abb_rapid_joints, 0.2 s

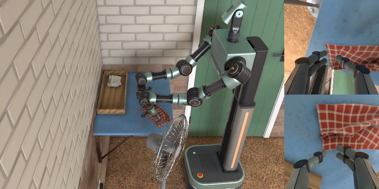R joints 42 -15 47 -9 -92 -113, 600 -85 872, -5 2 -100, -55 83 5, 22, tips 0 -20 146, 12 19 146, -12 19 147. L joints 39 -14 50 -3 -110 124, 513 86 872, -38 -7 -92, 38 -92 -9, 22, tips 0 20 145, 12 -19 147, -12 -19 147. Torso joints 800. Base. Camera 715 1591 2322, -5 -78 -63, -100 7 -1
T_ROB_R: MoveAbsJ [41.9,-15.3,46.7,-9.5,-92.0,-113.0], vmax, fine, tool0;
T_ROB_R: g_MoveTo 22.2;
T_ROB_R: Set_thumb [0.0,-20.2,145.7];
T_ROB_R: Set_index [11.5,19.2,146.5];
T_ROB_R: Set_middle [-11.5,19.1,147.0];
T_ROB_L: MoveAbsJ [38.5,-14.3,49.7,-3.4,-110.1,123.9], vmax, fine, tool0;
T_ROB_L: g_MoveTo 21.9;
T_ROB_L: Set_thumb [0.0,20.0,145.4];
T_ROB_L: Set_index [11.5,-19.1,146.8];
T_ROB_L: Set_middle [-11.5,-18.9,146.6];
Set_torso [800.0];
Set_base [0.0,0.0,0.0];

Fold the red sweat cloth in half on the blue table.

T_ROB_R: MoveAbsJ [41.7,-15.3,46.4,-9.7,-91.1,-112.8], vmax, fine, tool0;
T_ROB_R: g_MoveTo 21.7;
T_ROB_R: Set_thumb [0.0,-19.9,144.9];
T_ROB_R: Set_index [11.5,18.6,146.4];
T_ROB_R: Set_middle [-11.5,19.0,147.0];
T_ROB_L: MoveAbsJ [39.6,-14.9,46.9,-5.1,-109.5,124.4], vmax, fine, tool0;
T_ROB_L: g_MoveTo 21.8;
T_ROB_L: Set_thumb [0.0,20.3,146.1];
T_ROB_L: Set_index [11.5,-19.2,146.9];
T_ROB_L: Set_middle [-11.5,-18.9,146.7];
Set_base [0.2,0.1,0.0];
